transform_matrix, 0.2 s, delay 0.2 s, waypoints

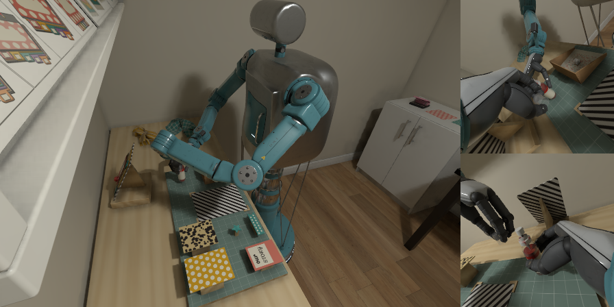R 461 8 892, 14 89 -44, 99 -15 2, 25, tips 15 26 124, 21 66 125, 5 66 125. L 473 74 952, -1 0 -100, 15 99 0, 17, tips 15 -30 124, 24 -63 125, 6 -61 125. Base. Camera 491 807 1550, -25 -77 -59, -96 29 3
right matrix: 0.052 0.988 0.142 0.461 0.435 -0.151 0.888 0.008 0.899 0.016 -0.438 0.892; gripper: 0.025; thumb: 0.015 0.026 0.124; index: 0.021 0.066 0.125; middle: 0.005 0.066 0.125
left matrix: -0.988 0.152 -0.012 0.473 0.152 0.988 0.001 0.074 0.012 -0.001 -1.000 0.952; gripper: 0.017; thumb: 0.015 -0.030 0.124; index: 0.024 -0.063 0.125; middle: 0.006 -0.061 0.125
base: 0.000 0.000 0.000

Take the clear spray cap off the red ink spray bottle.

right matrix: 0.052 0.988 0.143 0.460 0.435 -0.151 0.888 0.009 0.899 0.016 -0.438 0.891; gripper: 0.010; thumb: 0.017 0.053 0.115; index: 0.020 0.050 0.120; middle: 0.005 0.056 0.121
left matrix: -1.000 -0.010 -0.006 0.480 -0.010 1.000 -0.002 0.114 0.006 -0.001 -1.000 0.847; gripper: 0.002; thumb: 0.016 -0.045 0.120; index: 0.023 -0.056 0.123; middle: 0.006 -0.054 0.123
base: 0.001 0.000 0.000
